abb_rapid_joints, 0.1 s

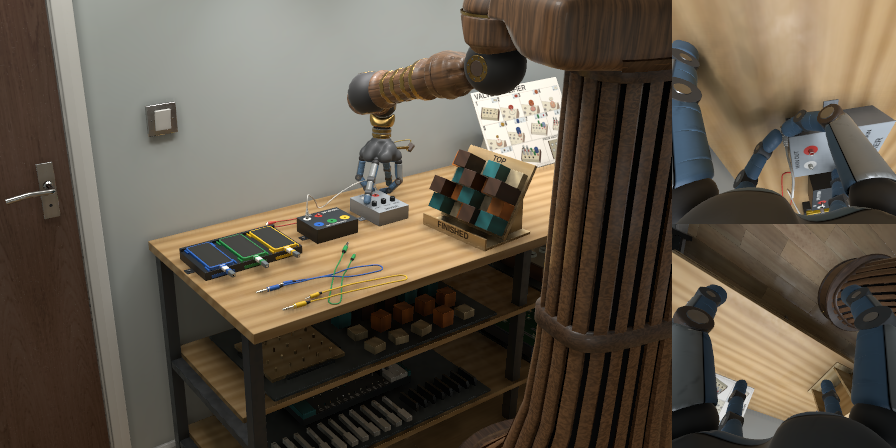R joints 101 83 -89 134 86 -96 -57, 412 -497 283, 0 0 -100, 0 100 0, 195, tips 0 -110 179, 109 0 179, 0 109 179, -109 0 179. L joints 19 72 -98 52 80 -81 87, 809 161 29, -11 9 -99, -64 -77 0, 3, tips 0 9 162, 136 0 166, 2 -14 164, -136 0 165. Torso joints 405. Base. Camera -1331 1165 938, 85 -34 -39, -38 -93 -1
T_ROB_R: MoveAbsJ [100.5,82.7,-88.5,134.0,85.6,-96.1,-56.9], vmax, fine, tool0;
T_ROB_R: g_MoveTo 195.4;
T_ROB_R: Set_thumb [0.0,-109.6,178.9];
T_ROB_R: Set_index [109.5,0.0,179.0];
T_ROB_R: Set_middle [0.0,109.4,179.0];
T_ROB_R: Set_ring [-109.4,0.0,179.0];
T_ROB_L: MoveAbsJ [18.7,72.2,-98.2,52.4,79.8,-80.7,86.7], vmax, fine, tool0;
T_ROB_L: g_MoveTo 3.4;
T_ROB_L: Set_thumb [0.0,9.1,162.2];
T_ROB_L: Set_index [135.7,-0.1,165.6];
T_ROB_L: Set_middle [2.2,-13.9,163.6];
T_ROB_L: Set_ring [-135.9,0.3,165.4];
Set_torso [405.2];
Set_base [0.0,0.0,0.0];

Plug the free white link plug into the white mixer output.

T_ROB_R: MoveAbsJ [100.6,82.7,-88.5,134.1,85.6,-96.1,-56.8], vmax, fine, tool0;
T_ROB_R: Set_index [109.4,0.0,179.0];
T_ROB_L: MoveAbsJ [19.0,72.1,-98.3,53.1,79.7,-80.8,87.1], vmax, fine, tool0;
T_ROB_L: g_MoveTo 0.0;
T_ROB_L: Set_thumb [0.0,8.4,161.8];
T_ROB_L: Set_index [136.6,-0.1,164.7];
T_ROB_L: Set_middle [-1.1,-9.3,160.7];
T_ROB_L: Set_ring [-136.8,0.3,164.4];
